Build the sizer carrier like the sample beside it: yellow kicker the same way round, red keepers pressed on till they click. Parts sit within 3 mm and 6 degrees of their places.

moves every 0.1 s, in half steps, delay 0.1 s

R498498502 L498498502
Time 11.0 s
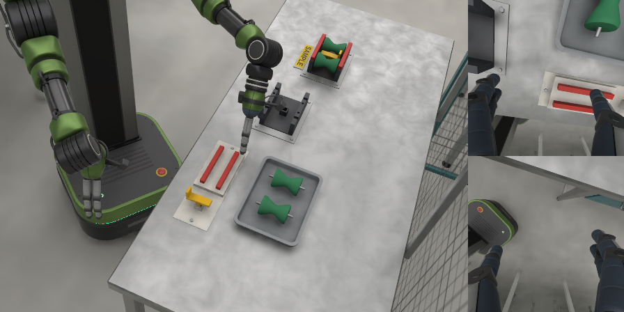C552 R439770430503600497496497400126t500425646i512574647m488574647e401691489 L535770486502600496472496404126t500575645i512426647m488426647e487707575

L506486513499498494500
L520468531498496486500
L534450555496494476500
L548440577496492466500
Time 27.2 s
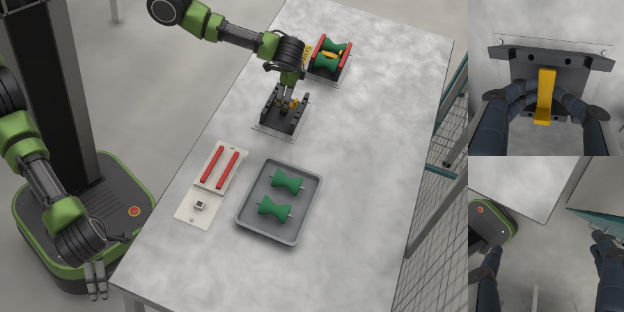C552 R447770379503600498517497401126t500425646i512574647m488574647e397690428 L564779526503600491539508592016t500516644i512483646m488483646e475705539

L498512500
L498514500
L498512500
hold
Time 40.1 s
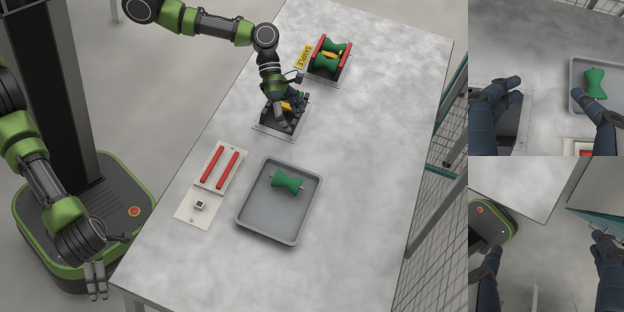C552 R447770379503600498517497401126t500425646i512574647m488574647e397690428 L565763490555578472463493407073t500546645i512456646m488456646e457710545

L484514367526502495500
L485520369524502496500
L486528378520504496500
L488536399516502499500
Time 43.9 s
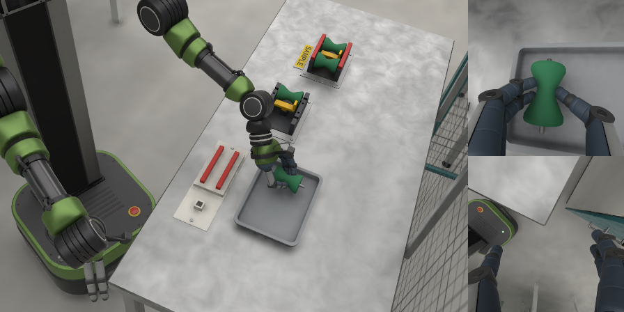C552 R447770379503600498517497401126t500425646i512574647m488574647e397691428 L561781455558581491461518410024t500520644i512479646m488479646e471704526

L494446590519498491500
L492454613527498489500
L492462627532498486500
L491470634534496486500
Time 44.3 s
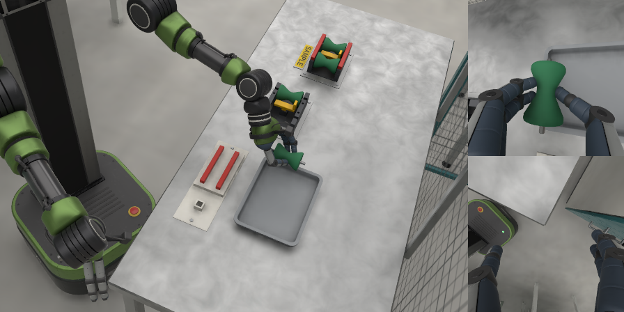C552 R447770379503600498517497401126t500425646i512574647m488574647e397691428 L560772470563578500463530412024t500520644i512479646m488479646e463707534

L492476636536496483500
L492482636536496483500
L492490636534498484500
L491496632532498486500
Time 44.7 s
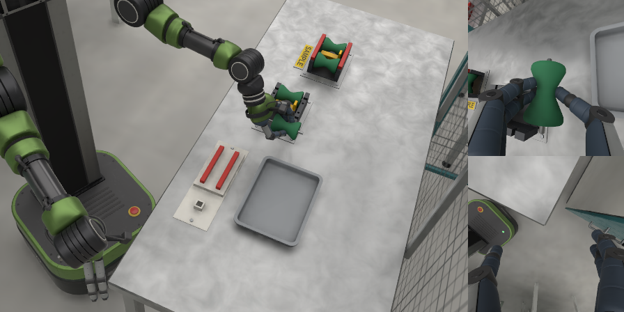C552 R447770379503600498517497401126t500425646i512574647m488574647e397690428 L560768494570570516468550420024t500520644i512479646m488479646e453710542

L492508615527498489500
L494516590519498493500
L496516556
L498508525506498497500
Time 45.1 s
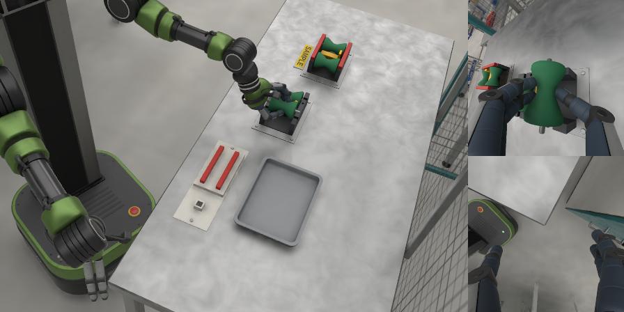C552 R447770379503600498517497401126t500425646i512574647m488574647e397690428 L559770513574562526472563427024t500520644i512479646m488479646e446711547

Lt500483494i500516494m500516494
L498500500
hold
hold
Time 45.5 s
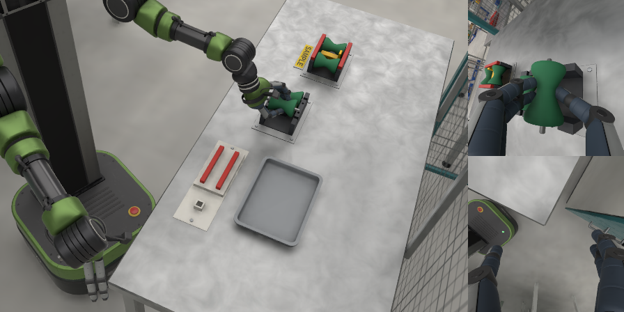C552 R447770379503600498517497401126t500425646i512574647m488574647e397690428 L559770514574561528473564428024t500520644i512479646m488480646e445711547

L498504502498502498500
L498514500
L498526500
L498536500
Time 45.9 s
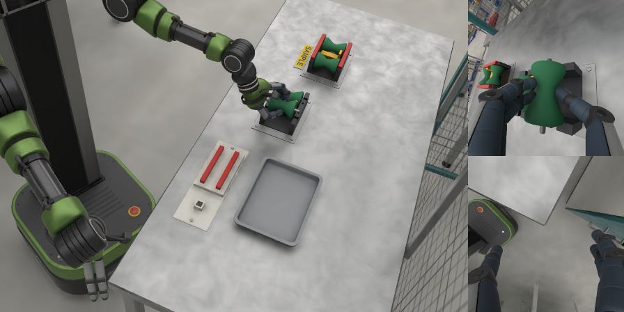C552 R447770379503600498517497401126t500425646i512574647m488574647e397690428 L559772514574561527473564428024t500520644i512479646m488480646e445711548

L500538500
L498538500
L498532500
L496528501
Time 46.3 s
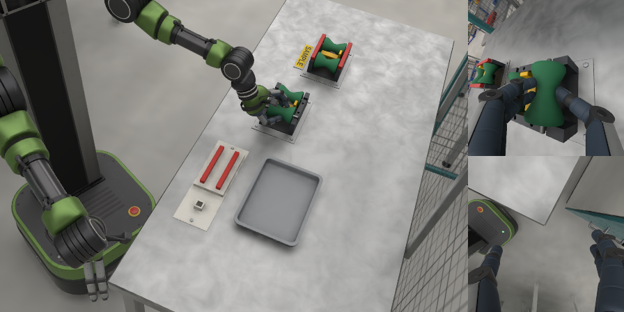C552 R447770379503600498517497401126t500425646i512574647m488574647e397690428 L560779514575561527473564428024t500520644i512479646m488480646e446711547

hold
L498508500
hold
hold
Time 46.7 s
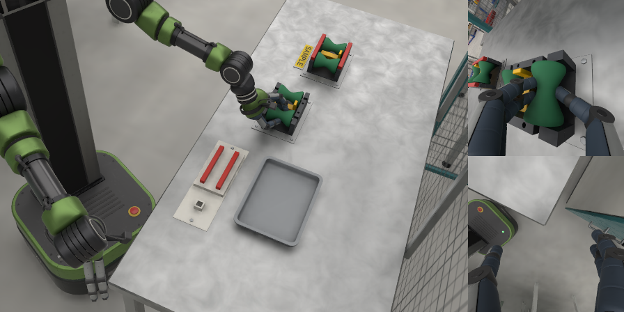C552 R447770379503600498517497401126t500425646i512574647m488574647e397690428 L559782514575561526473564428024t500520644i512479646m488480646e447711547

L498500502
Lt500487496i500512496m500512496
L498500502502502500500t500496499i500504499m500504499
Lt500501500i500499500m500499500
Lt500502500i500498500m500498500
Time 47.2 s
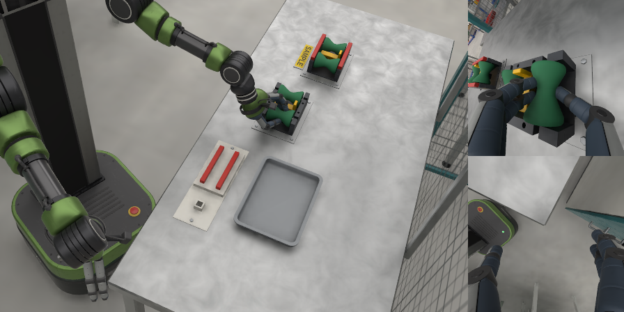C552 R447770379503600498517497401126t500425646i512574647m488574647e397690428 L559782514575561526473564428025t500521644i512479646m488479646e447711547

Lt500503500i500497500m500497500
Lt500504500i500496500m500496500
L498496498t500513501i500487500m500487500
L494484489t500521501i500480500m500480500
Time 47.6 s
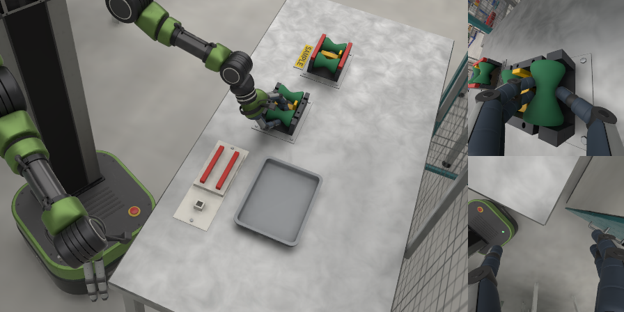C552 R447770379503600498517497401126t500425646i512574647m488574647e397690428 L559782514575561526473565429031t500524644i512475646m488476646e447711547

L490468477t500519501m500482500
L486456468i500489500
L481450461498500500500
L466454447490502502500
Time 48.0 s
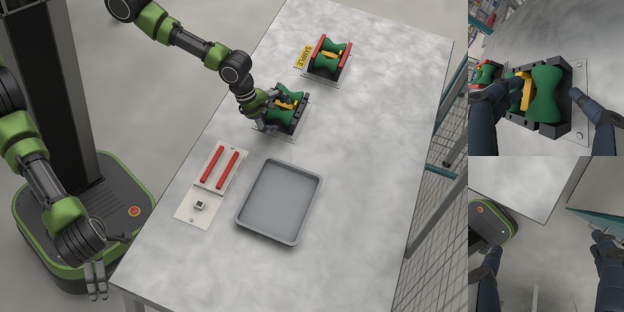C552 R447770379503600498517497401126t500425646i512574647m488574647e397690428 L558778511575561526473565429070t500544646i512457646m488457646e446711547

L451460432482506501500
L435472418470508501500
L425482410462510501500
L421494409456512502500
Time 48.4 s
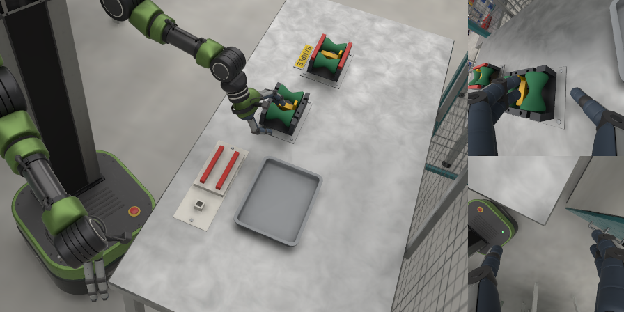C552 R447770379503600498517497401126t500425646i512574647m488574647e397690428 L551771500575563519470558424073t500546646i512455646m488455646e442711549

L421500411452514503500
L421506412452514503500
L421510412451512501500
L419518411453512500500
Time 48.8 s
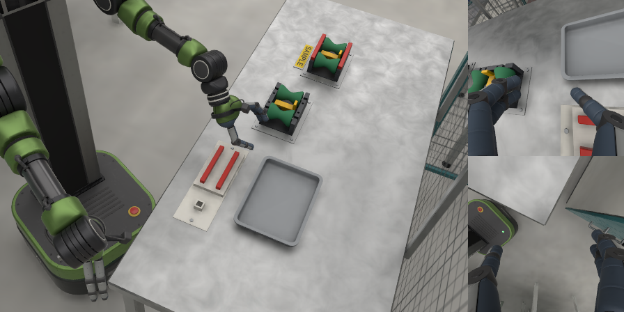C552 R447770379503600498517497401126t500425646i512574647m488574647e397690428 L537771484574567496464535414073t500546646i512455646m488455646e435711554

L419524411453512500500
L429532423462510501500
L444534439472508501500
L467526463484504501500
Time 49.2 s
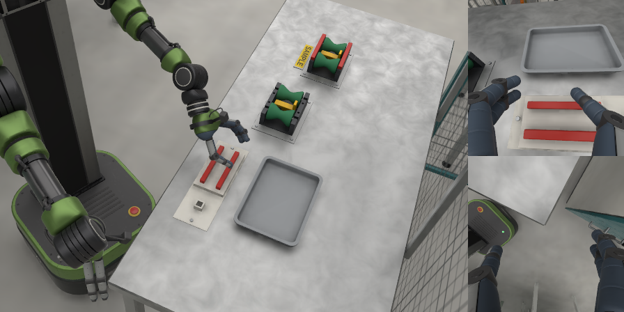C552 R447770379503600498517497401126t500425646i512574647m488574647e397690428 L523774468573564474458512410073t500546646i512455646m488455646e433710558

L485514482
hold
hold
L498498502
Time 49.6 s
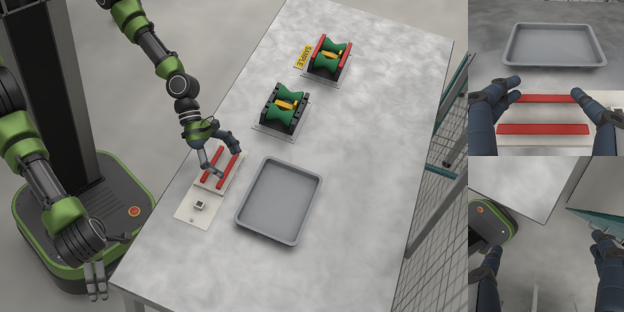C552 R447770379503600498517497401126t500425646i512574647m488574647e397690428 L519778463572562469456505410073t500546646i512455646m488455646e434710558

Lt500501500i500499500m500499500
Lt500510500i500491500m500491500
Lt500529497i500471498m500471498
Lt500542490i500456490m500456490
Lt500544483i500457485m500457485
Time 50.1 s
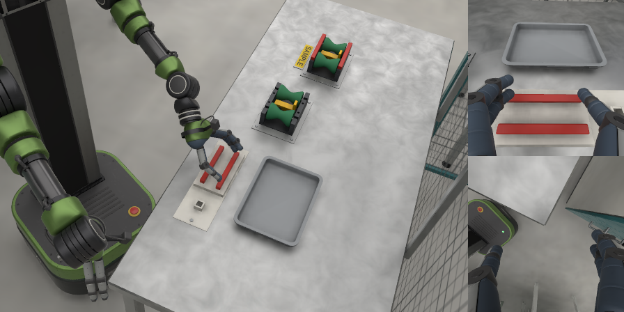C552 R447770379503600498517497401126t500425646i512574647m488574647e397690428 L519778463572562468456505410109t500564645i512438647m488438647e434710558

Lt500531484i500468484m500468484
Lt500517489i500483489m500483489
hold
Lt500502498
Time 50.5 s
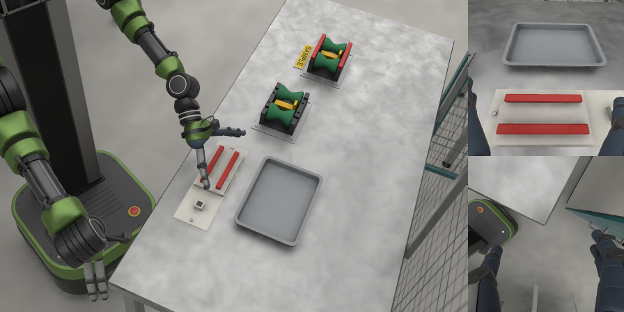C552 R447770379503600498517497401126t500425646i512574647m488574647e397690428 L519778463572562468456505410126t500602628i512399630m488399630e434710558

L498502502
L498518502498502500500
L500538502
L500546502
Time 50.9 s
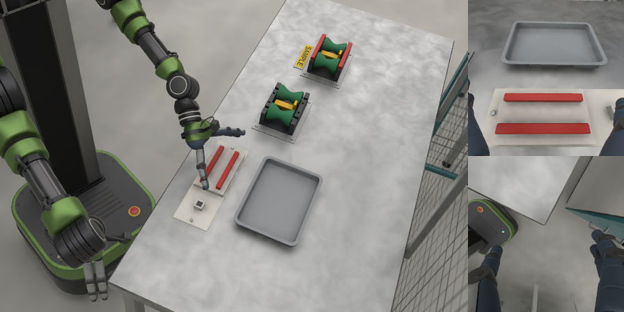C552 R447770379503600498517497401126t500425646i512574647m488574647e397690428 L519780464572562468456505411126t500603627i512398629m488398629e434710558

L500544502
L498528502
hold
hold
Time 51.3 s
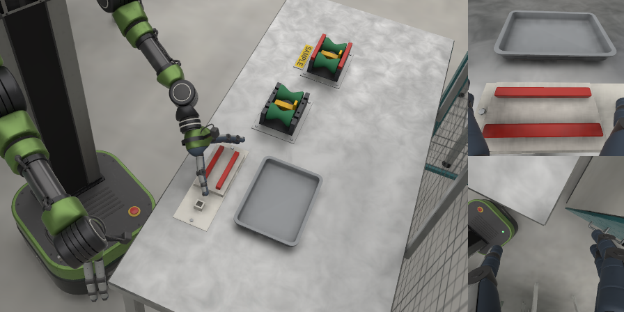C552 R447770379503600498517497401126t500425646i512574647m488574647e397690428 L519786464572562467455505411126t500603627i512398629m488398629e437711555

hold
Lt500485511i500506505m500506505
Lt500482513i500512509m500511509
Lt500483512i500512509m500514510
Lt500486509i500511508m500514509
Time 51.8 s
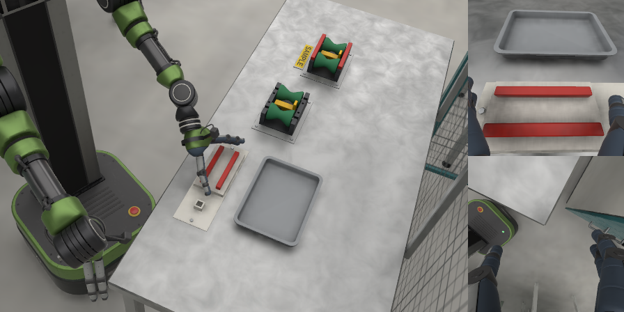C552 R447770379503600498517497401126t500425646i512574647m488574647e397690428 L519786464572562467455505411126t500592635i512403633m488402633e437711555

Lt500488507i500508506m500515509
Lm500513507
Lm500510504
Lt500494503m500508503
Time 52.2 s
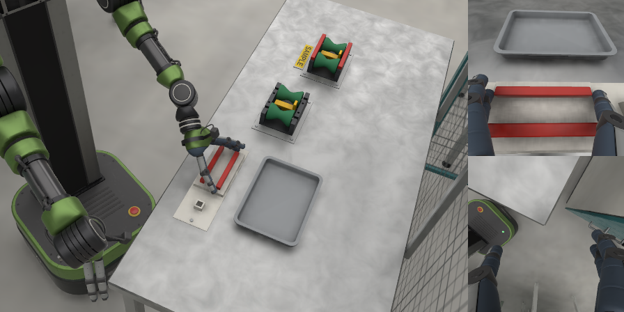C552 R447770379503600498517497401126t500425646i512574647m488574647e397690428 L519786464572562467455505411126t500578644i512414641m488419643e437711555

Lt500492503i500501500m500508503
Lt500490503m500512504
Lt500490503m500513505
Lm500514505
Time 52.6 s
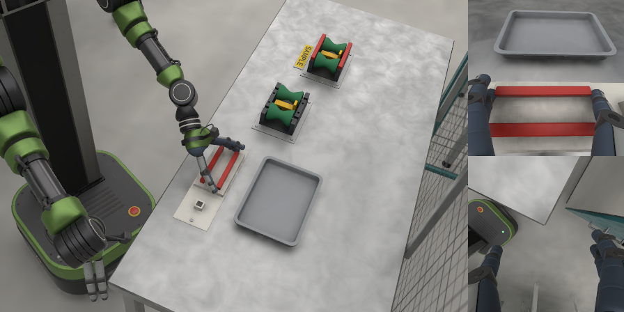C552 R447770379503600498517497401126t500425646i512574647m488574647e397690428 L519786464571562467455504411126t500575645i512416642m488421644e437711555

hold
L500496502t500492503
L500482502
L500464502
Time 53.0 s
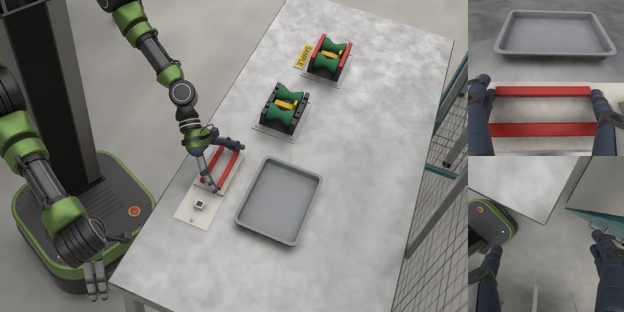C552 R447770379503600498517497401126t500425646i512574647m488574647e397690428 L519786464571562467455505411126t500575645i512416642m488421644e437711555

L503448506500500498500
L511442514
L531442535
L553444558
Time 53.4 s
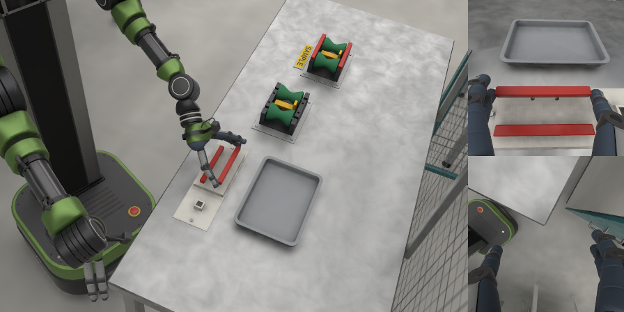C552 R447770379503600498517497401126t500425646i512574647m488574647e397690428 L520779464572562467455505411126t500575645i512416642m488421644e434710557

L571448577
L579454588
L581460591
L584466593
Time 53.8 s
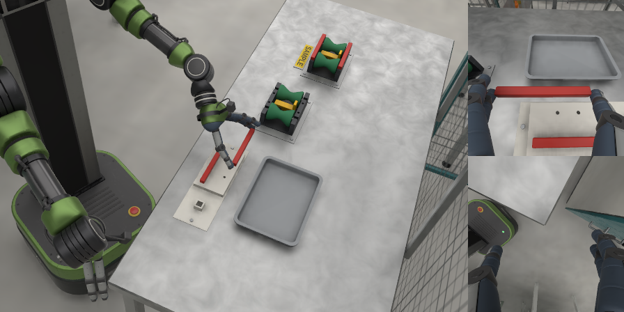C552 R447770379503600498517497401126t500425646i512574647m488574647e397690428 L531770475572562467455504411126t500575645i512416642m488421644e431710557

L586470594500500498500
L586474594
L586480594
L586484594
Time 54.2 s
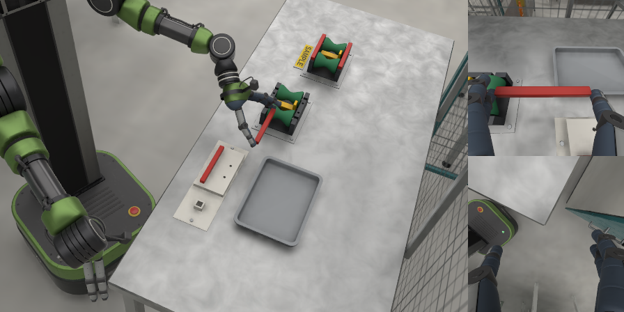C552 R447770379503600498517497401126t500425646i512574647m488574647e397690428 L546765491572561466454504411126t500575645i512416642m488421644e434711551

L586492596
L584500597
L582512593
L576526586
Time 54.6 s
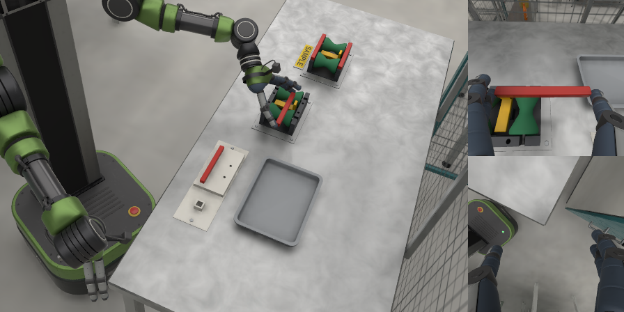C552 R447770379503600498517497401126t500425646i512574647m488574647e397690428 L561763507572561466454504411126t500575645i512416642m488421644e445711549

L561538568
L543544549
L521534527
L506518511502500498500
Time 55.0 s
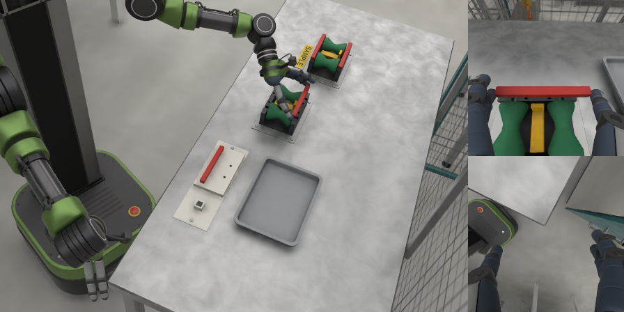C552 R447770379503600498517497401126t500425646i512574647m488574647e397690428 L573769519572561466455504411126t500575645i512416642m488421644e458710550

hold
L496498501
L498496500500498500500
hold
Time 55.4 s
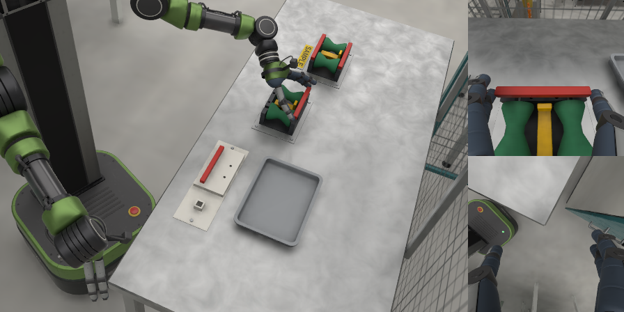C552 R447770379503600498517497401126t500425646i512574647m488574647e397690428 L574772521572560466455505411126t500575645i512416642m488421644e460709550

hold
L498504500
L498510500
L498514500
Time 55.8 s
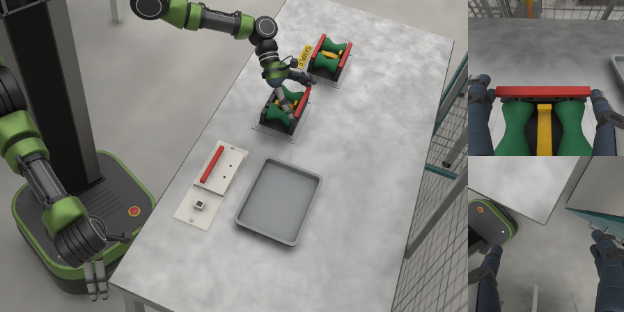C552 R447770379503600498517497401126t500425646i512574647m488574647e397690428 L574772521573560467455505411126t500575645i512416642m488421644e460709550

L498514500
hold
hold
L498500500500500502500
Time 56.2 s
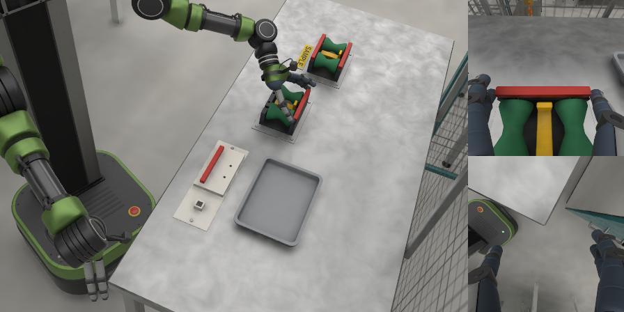C552 R447770379503600498517497401126t500425646i512574647m488574647e397690428 L574774521573560467455505411126t500575645i512416642m488421644e461709550

hold
hold
L498502500t500494502m500510504
L498504500t500498501m500503502
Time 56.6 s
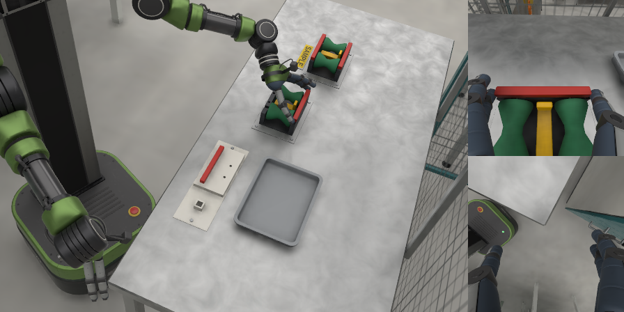C552 R447770379503600498517497401126t500425646i512574647m488574647e397690428 L574775521572561467455505411126t500575645i512416642m488421644e461709550

Lt500501500i500499500m500499500
Lt500502499i500498498m500498498
Lt500503498i500496497m500497497
Lt500504498i500495496m500496497
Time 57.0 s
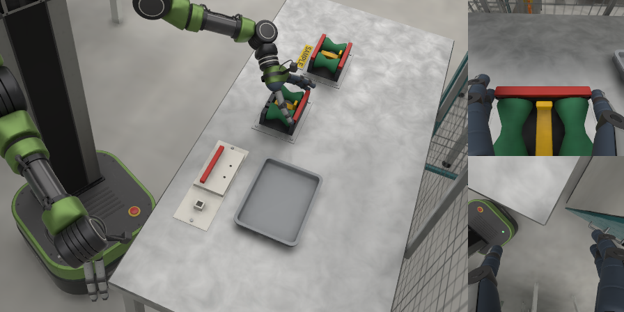C552 R447770379503600498517497401126t500425646i512574647m488574647e397690428 L574776520572561467455505411126t500577645i512415641m488419643e462709550

L500490502t500509495i500497498m500493496
L500482502504498499500i500501500m500496498
L503474504506498499500i500503501m500499500
L502474502506498499500i500503501m500502501
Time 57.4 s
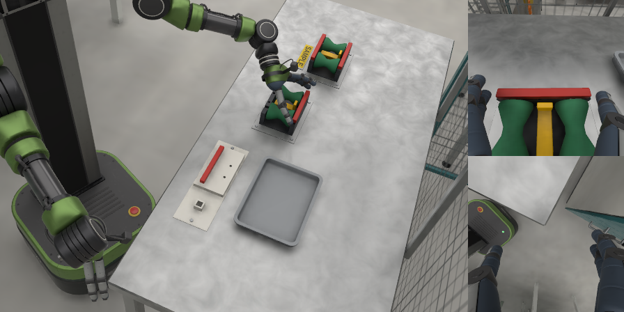C552 R447770379503600498517497401126t500425646i512574647m488574647e397690428 L575774521572561468455505411126t500584640i512411639m488414639e461709550

L502480502i500502501
hold
hold
hold
